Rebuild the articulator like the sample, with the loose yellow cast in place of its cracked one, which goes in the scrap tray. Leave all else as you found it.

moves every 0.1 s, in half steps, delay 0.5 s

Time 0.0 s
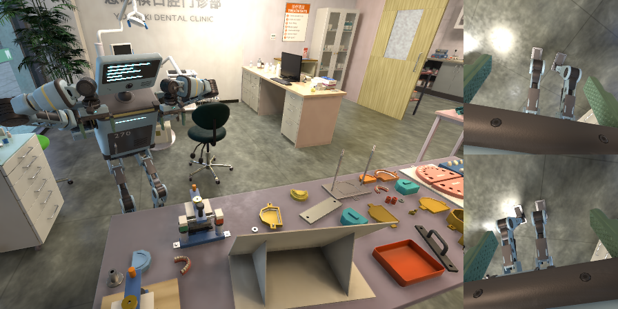C529 R354610501500600500419500441110e283577480 L427618550500600499420500440110e472580611

hold
L502494498493494493500
L504482494483486483500
L506474495476482476500
L506472495474482474500
L508470495474480474500
L508470495474480472500e488478499
L506470495474480472500e491484493
L506472495474480474500
L506478497482486480500
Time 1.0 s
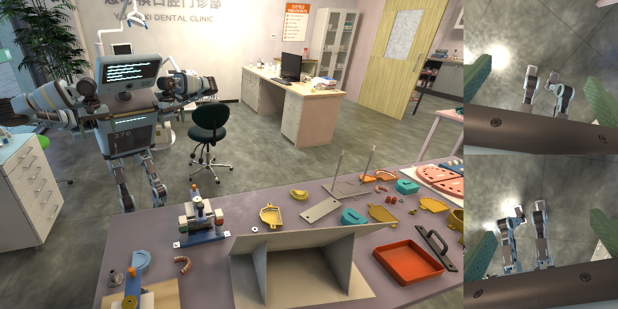C529 R354610501501600500419500441110e283577480 L428614549514598487426501432110e470576613

hold
L500498500
L500500500500500500500
hold
hold
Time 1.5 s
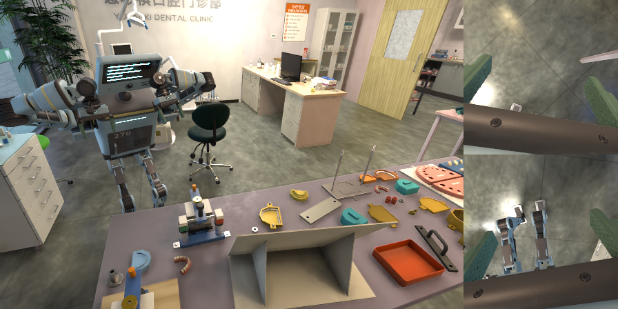C529 R354610501500600500419500441110e283577480 L430606548541586470441500420110e467570613

R500496500e504504496 L500496500
R500488500e513514487 L500486500e505504490
R500476500e517514483 L500474500e507502485
R500464500e519504486 L500466500e507492485
R500452500498500500500e521492490 L498454502498500500500e503480488
R498448502e521486494 L498448502e501474490
R498452500e516482495 L500452500e499472492
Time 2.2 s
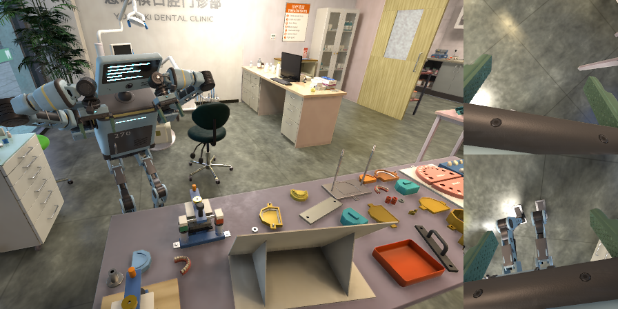C529 R354610501501600500419500441110e283577480 L430605548543585469442500419110e466568613

R500454500e512476499 L500456500e499468494
R500454500e508470501 L500454500e498466498
R500454500498500498500e502462504 L500452502e496464500
R500458502e498460506 L500458502500500498500e496466500
R498458502e497458508 L500458500e496466502
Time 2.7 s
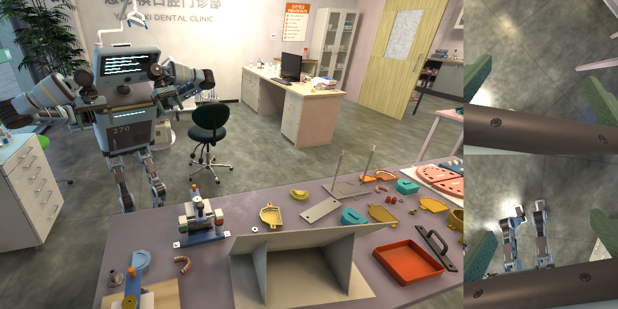C529 R354599501501600499419500441110e288577477 L430594548543584468441499419110e467565609

R500460500e497460508 L500460500e496468502
R500462500e497460508 L500462500498500500500e496468504
R500458502e495456512 L498458502e496464506
R500454502e495452514 L498454502e493460507
R500454502e493452515 L500452500e489460507
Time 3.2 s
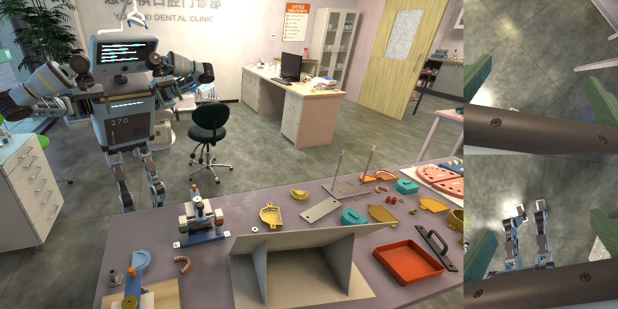C529 R354585501502600498419501441110e290566478 L429580549544584468441500419110e466554609

R500460500e493456515 L500460500e491464509
R500466498e495464516 L500468500e491472509
R500470498e495470516 L500472498e489478507
R502474498500500500500e492470519 L502474496502500500500e487480509
R502490496502500502500e495480518 L502490496e491494507
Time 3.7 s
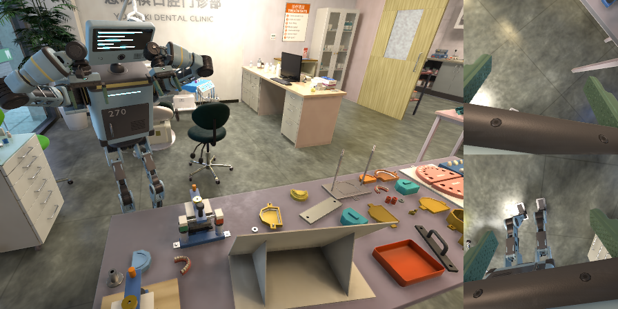C529 R354574502502600498419501441110e289556480 L429569549544584467441499419110e465546610

R502502496504500502500 L504504496502500502500e498510500
R502508496 Le502514494
L502502498
R500490502
hold
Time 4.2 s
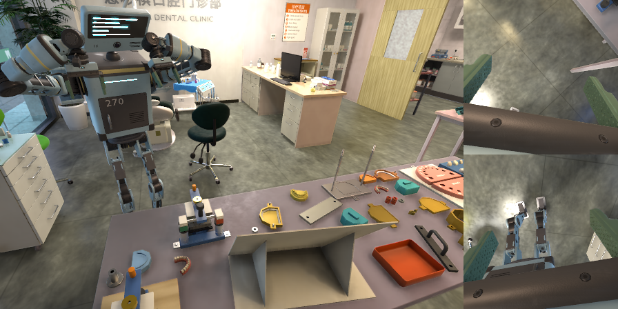C529 R354565501501600499419500441110e287546485 L429560548544584468441500419110e462539612

hold
B502501499
B504504497
B507507495
B511510494
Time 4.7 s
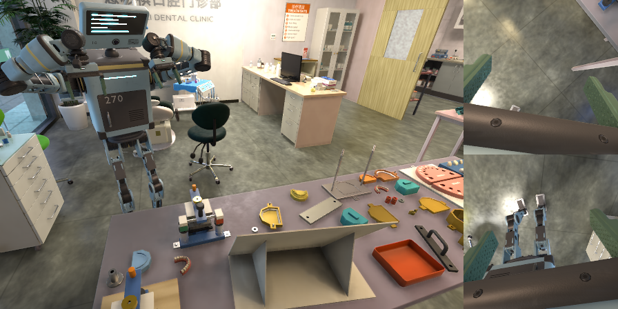C529 R355566501500600500419501441110e287546486 L430561548543585469441500419110e462540612

B514512492
B517515490
B520517488
B523520486
B526522484
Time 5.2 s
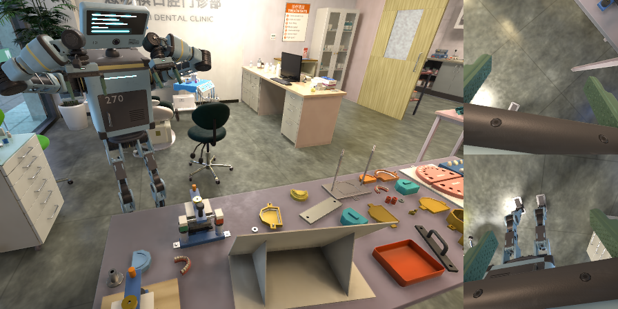C529 R355566500501600500419501442110e288546486 L431561546543585469441500419110e464540611

B528524483
B531526482
B533528480
B536531479
B537532478
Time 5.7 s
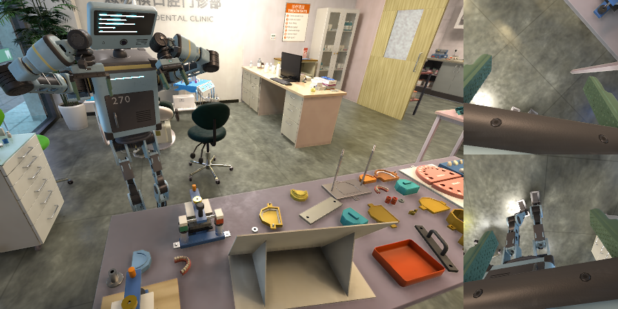C529 R364565497501600500417501445110e296546485 L441561540541585467438500422110e477540603

B539533476
B540534476
B543536475
B544537474
B544538473
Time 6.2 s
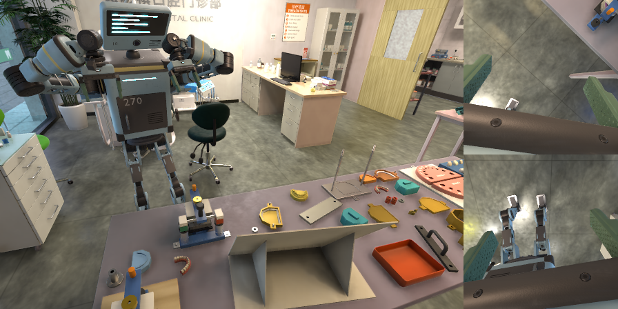C529 R378565489501600500413501451110e309546482 L458561527539585464432500426110e498540587

B545539473
B546538473
B546538473
B546538473
B546539472
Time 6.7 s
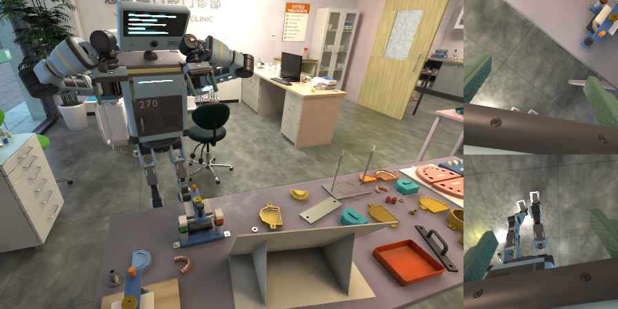C529 R397565477501600500408501460110e330546477 L481561506535585460425500434110e529540559

B546539472
B545538473
B544537474
B543537474
B542536475
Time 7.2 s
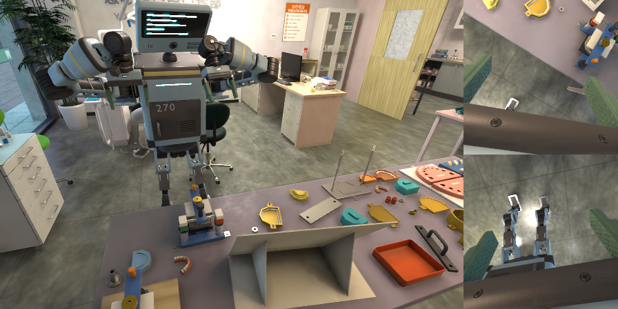C529 R413565464501600500405501469110e344546471 L499561486531585457419500441110e550540537

B540534476
B539533477
B537531478
B534529479
B532528481
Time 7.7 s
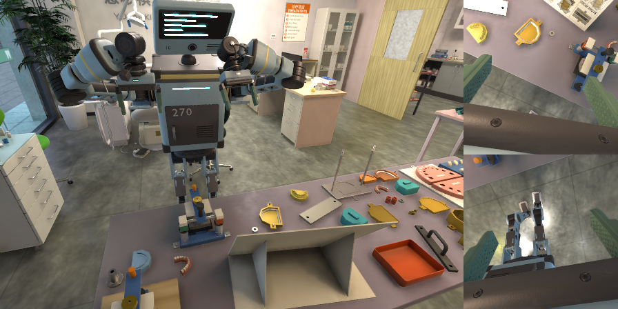C529 R429565449501600500402501479110e361546463 L517561461527585454414500450110e572540507

B530526482
B528524483
B525521485
B522519487
B519517489
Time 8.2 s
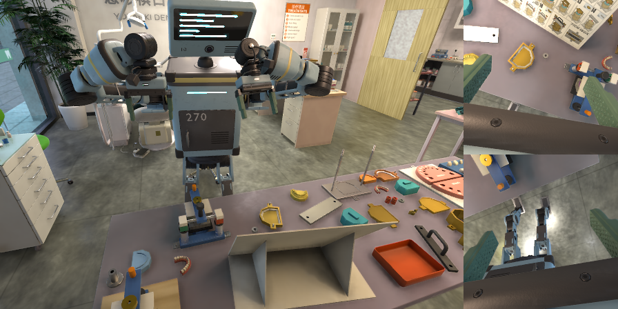C529 R441565435501600500401501487110e375546454 L530561439522585452410500457110e589540481

B516514490
B513511492
B510509494
B507506496
hold
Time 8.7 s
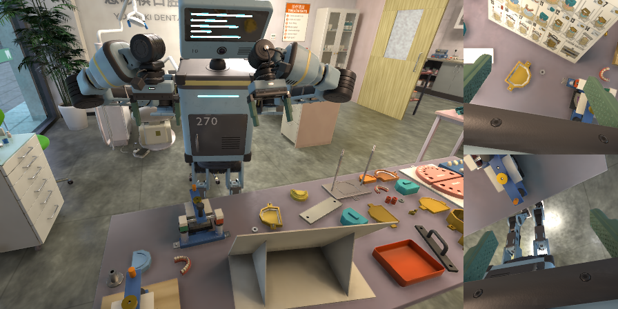C529 R449565424500600500400501493110e384546448 L538561423520585451407500463110e599540461

hold
hold
hold
hold
hold
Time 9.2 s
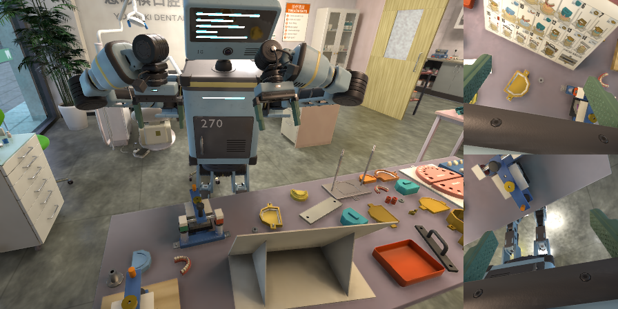C529 R452565419500600500400500496110e388546444 L541561415518585450406500465110e604540451

R506524504514510495460e492500505 L494516503500500500482e502494502
R511550511531524489460e485500511 L485534509502500500500e501488506
R517574517547540484460e479506512 L477554514504502500500e498486506
R522584522560550481460e479528508 L471566516e494484501
R524590524568556484460e482558499 L468576517504502502500e488484499
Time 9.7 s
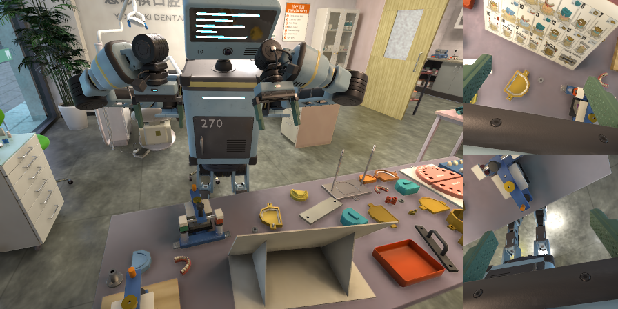C529 R452565419501600500400501496110e388546444 L541561416518585450406500465110e603540452

R524580524569558488466e484568499 L468574517504502502500e484484497
R522572522569558492500e484566503 L468574519504502502500e479498486
R520568520571558496500 L468576521504502502500
R519564516570556502500 L468576519504502502500
R515558507570554506500 L470574518504502500500
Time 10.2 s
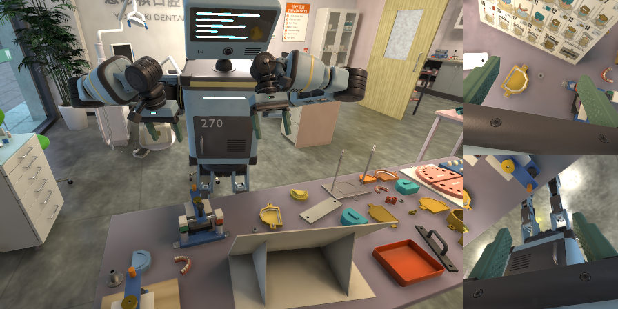C529 R456580423515594530403508524066e384548446 L537571418518586451406500466092e603537452

R514558503572552508500 L470576518504502500500
R510560501571552510500 L468574519504502502500
R504562496573552512500 L468574519504502502500e466534475
R501566492573550514500 L468574519504502502500e462536477
R497570490573546514500 L468574517504502500500e462542477
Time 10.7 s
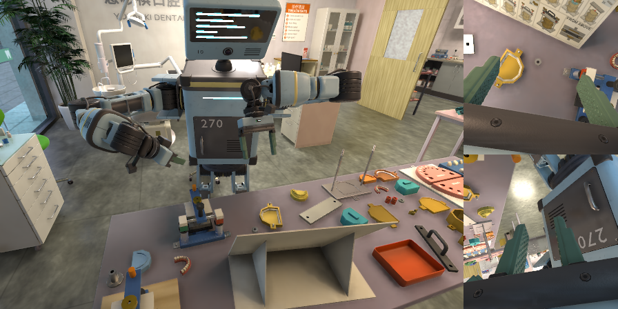C529 R462600428548559565430480569032e380566447 L528592423516587454405500467092e597539448

R493574489575546516500 L470576518504502500500e462546479
R485582489577546518500 L470576518504502502500e461548483
R479582488573542516500 L470572520504502502500
R483568493555532513500 L475558516
R488546497535520509500 L483542511
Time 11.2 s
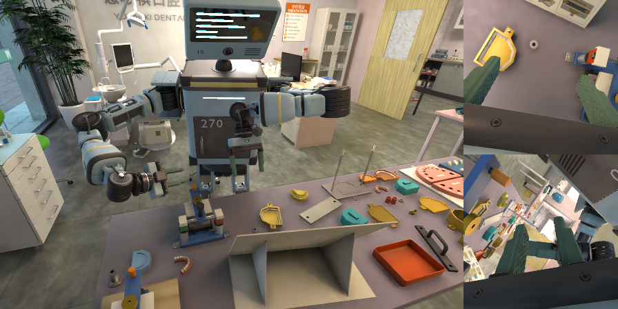C529 R464617428576520561470427561032e376581452 L520612428514589457405500469092e587549440

R494522498518512505500 L492522505
R498506500506504502500
hold
L500500500502502500500
R500500500
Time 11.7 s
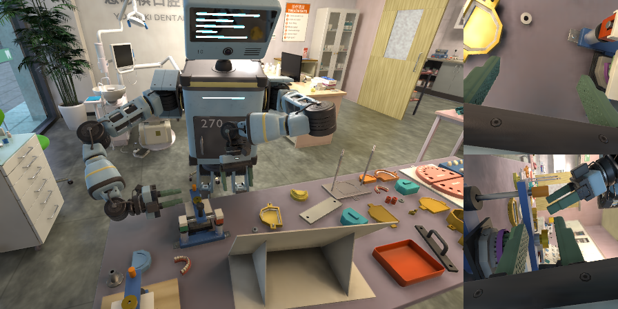C529 R460637426594501534498400508032e373592460 L512632432513590459405500470092e577562436

hold
R504500502
R519502510
R539504517
R549504520
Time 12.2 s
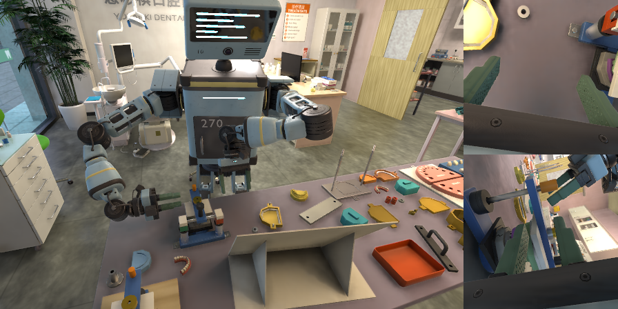C529 R459640426596500529501400499032e372593461 L511634433513591460404500471092e575564435

R549504520
R545502518
R541500513
R529500508
R516502505e507500493
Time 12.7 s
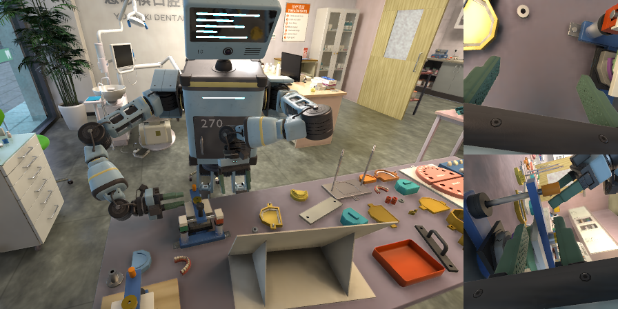C529 R465641428596500529500400500032e373595460 L511634433512591460404500471092e575564435

R506500502
hold
hold
R498500500500500500478
hold
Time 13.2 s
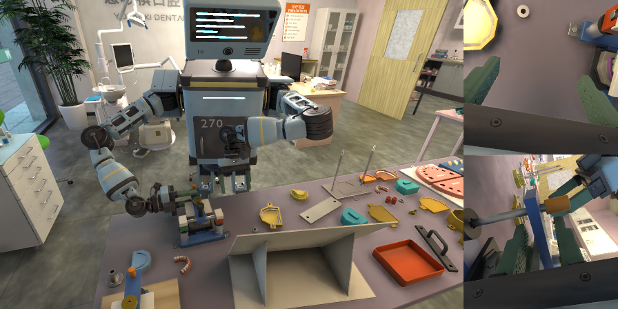C529 R475641432596500529500400500032e376596459 L511634433512591460404500471092e575564435

hold
hold
hold
hold
R500498500502500500500
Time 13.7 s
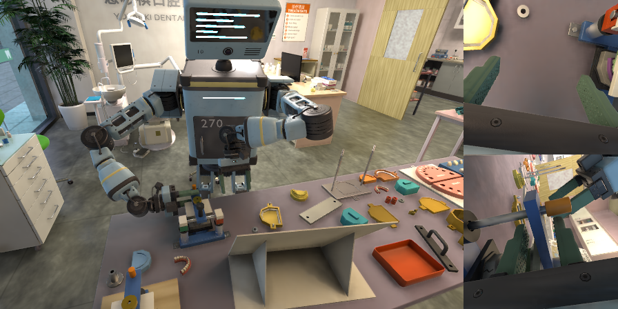C529 R475641432596500529500400500023e376596459 L511634433512591460404500471092e575564435

R502494500506500500500
R502488500512500503500
R500482498516500503500
R500474498522500506500
R502466496529500508500
R503456490539498511500
R503450486547498512500
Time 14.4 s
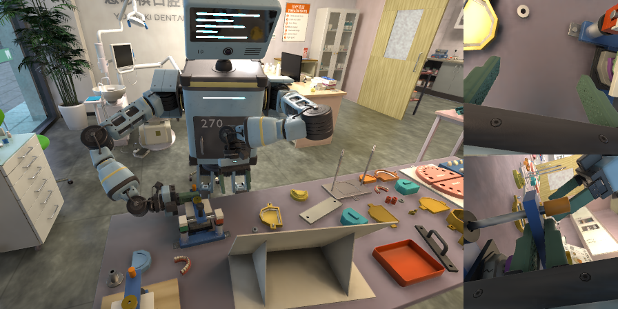C529 R475641432596501529501400498011e376596459 L511634433512591460404500471092e575564435

R508446481551500514500e501460482
R508446475553500514500e506458480
R511448469555500515500e510462477
R511452463555500515500 L498500498
R513456459553500516500 L483502493
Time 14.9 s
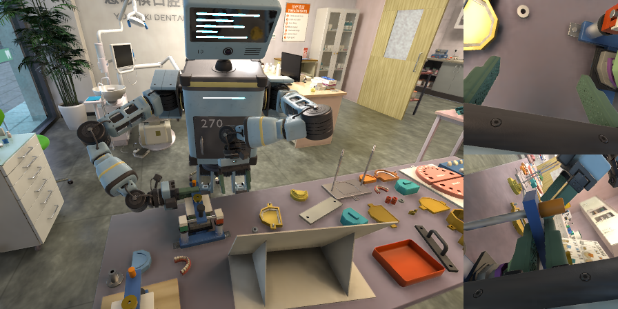C529 R475633431596501529508404475011e374590457 L511634433512591460404500471092e575564435

R514460455553498516500 L463500487
R514466451555498515500 L439502481e444502493
R516472449553500514500 L426504474e430502494
R516478447553500516500 L416504471e424506496
R516484447551500516500 L414506473e424512498
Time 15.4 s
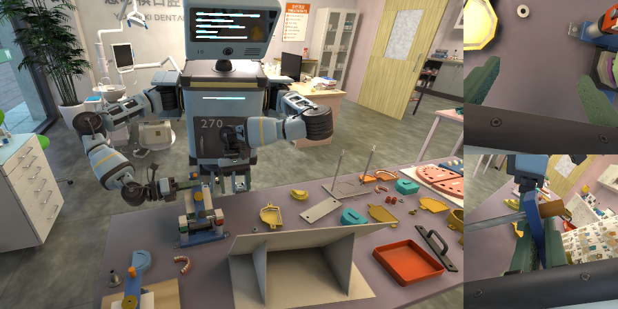C529 R478619423596500529521429433011e376580452 L511635433512591460404500471092e575564435

R516490449547500514500 L414504471e426512502
R516496455541500511500 L420502473e429510506
R511498467533500509500 L436502479e443508507
R508500477523500508500 L451502484e457506508
R505500486512500505500 L475502492
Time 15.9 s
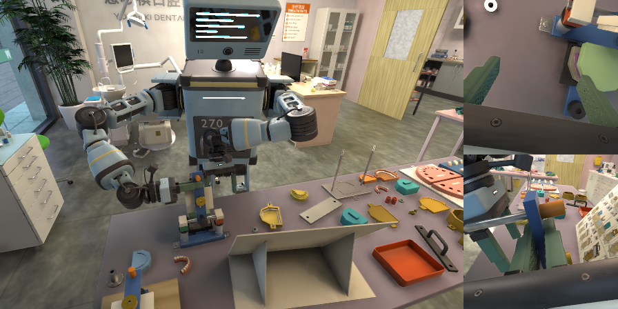C529 R482611410596500530529474408011e384573444 L494635427513591460404501471092e560565434

L492500497498500502500
L500500500
hold
hold
hold
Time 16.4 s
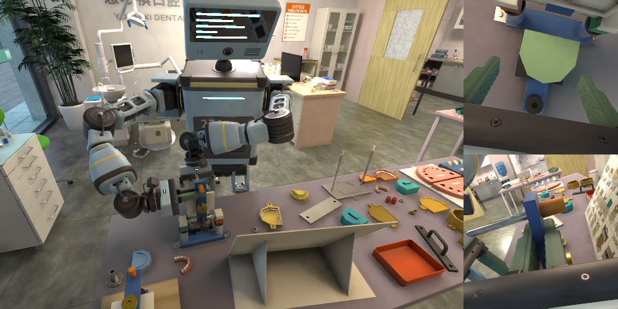C529 R485610399596500529529511405010e394571438 L475636421513591460404501471092e543568435

L505516490
L508532481
L508536477
L508532479
L505528484500502500500
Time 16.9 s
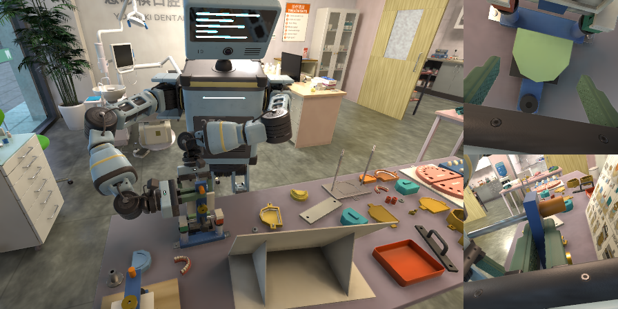C529 R485610399596500529529512405011e395571438 L474636420512591459404500471092e542568435

L505522490
L502512494500500500500
L500506496
hold
hold
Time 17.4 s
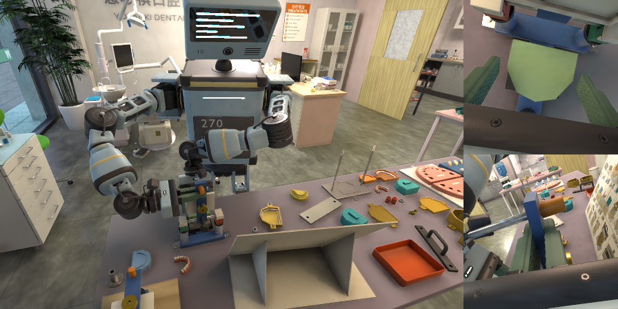C529 R485610399596500529529512405011e395571438 L476644415512591460404500471092e543572435

L500500502500500500482
hold
hold
hold
L500498500
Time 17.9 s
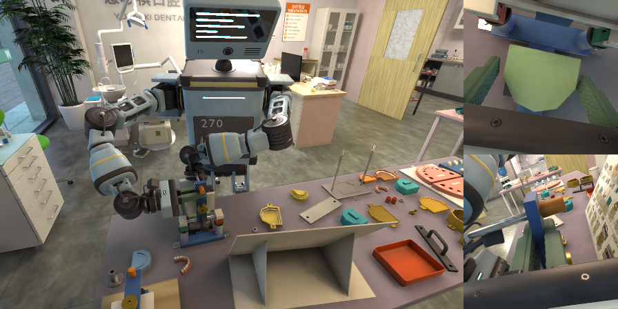C529 R485610399596500529529512405011e395571438 L476646414512591460404500471092e543574435

L500492500
L500484500
L502476500
L500474500
L500482500
Le498490500
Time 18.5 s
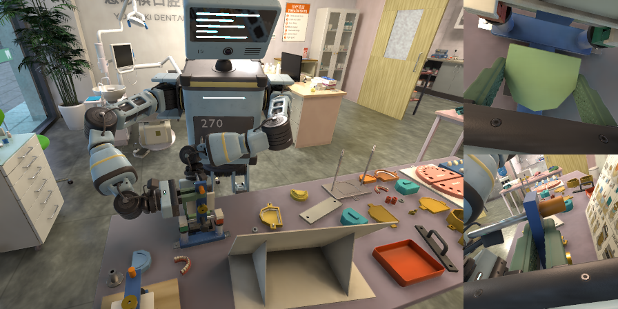C529 R485610399596500529529512405011e395571438 L476646414512591460404500471077e543574435

hold
hold
L519502508
L541504515
L564506525
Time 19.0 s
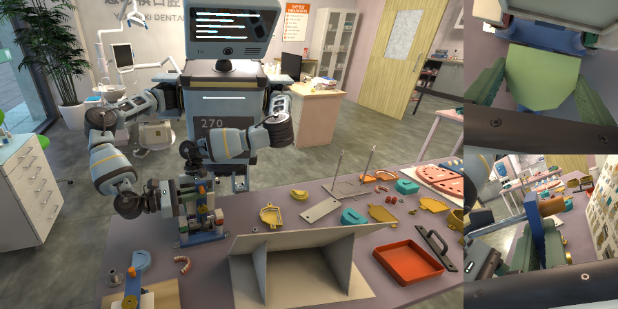C529 R485610399596500529529512405011e395571438 L476641414512591460404500471077e544571435

L580508533e571492494
L585512535e575492496
L580518533e568500500
L560530525502500500500e552512502
L541540517e532520505
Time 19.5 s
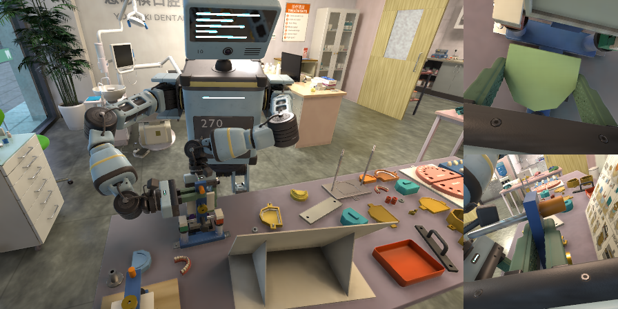C529 R485610399596500529529512405011e395571438 L482642417512591459404500472077e548571434

L525550512e516528503
L517554509e506532504
L512550505e502530504
L506536502
L502526502
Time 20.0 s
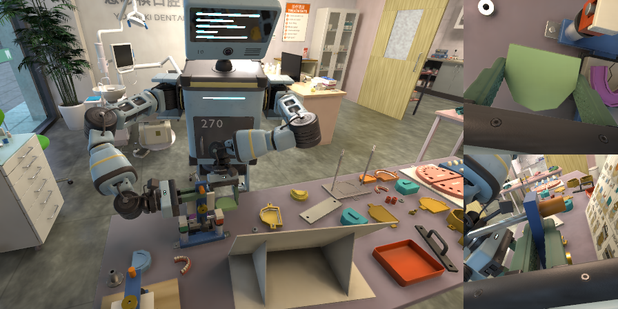C529 R485610399596500529529512405011e394571438 L502647424511591460404500472077e566571434

L500518500
L500510500
hold
hold
L502502502500500500515
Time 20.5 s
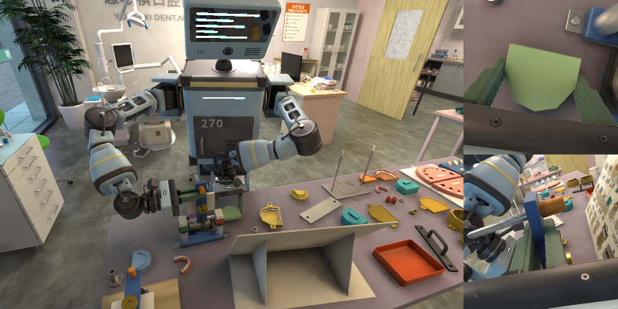C529 R485610399596500529529512405011e395571438 L505660426512591460404500472077e568578435

hold
L500502500
hold
L498486500
L496460502
L488442501e495462494
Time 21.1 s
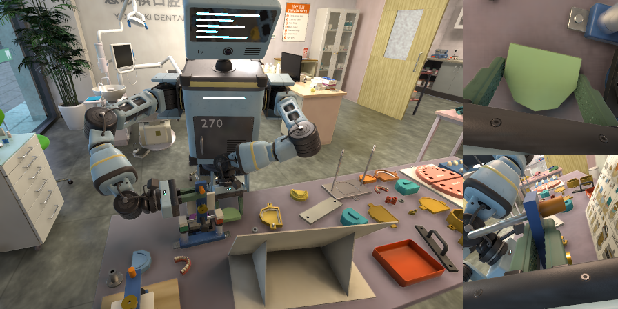C529 R485610399596500529529512405011e395571438 L505661426512591460404500472088e568580435

L470434498
L448446494498500500500
L427468488496498498500
L413486487496498498500e412500501
L403492486494500498500e403502506
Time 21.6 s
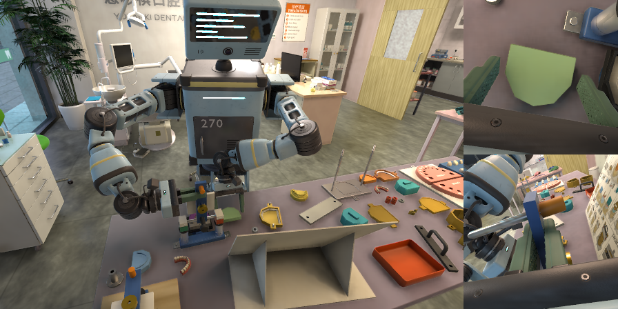C529 R485610399596500529529512405011e395571438 L505656426512591460404500472092e568578435

L413494489494500500500e415506511
L430498492496500500500e435508513
L456498494
L482498497
hold
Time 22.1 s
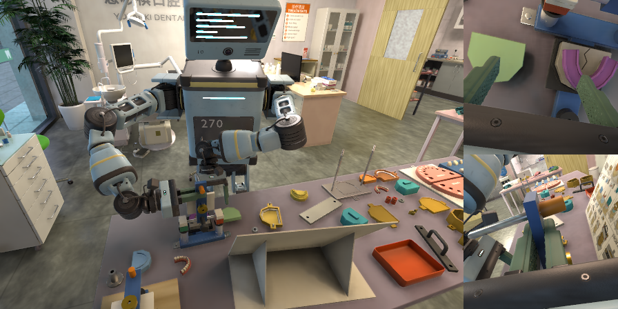C529 R485610399596500529529512405011e394571438 L487646424513590458404500471092e554573434

hold
hold
L505516486498500500500
L508532475
L511538469
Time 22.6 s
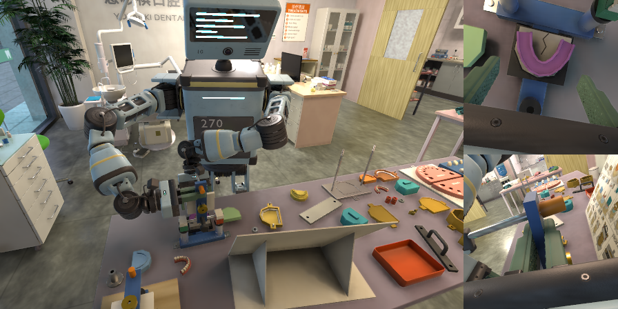C529 R485610399596500529529512405011e395571438 L474645422514589456404500471092e539574436

L508536471
L506528478
L503522488
L502514494
L502508496500500500482
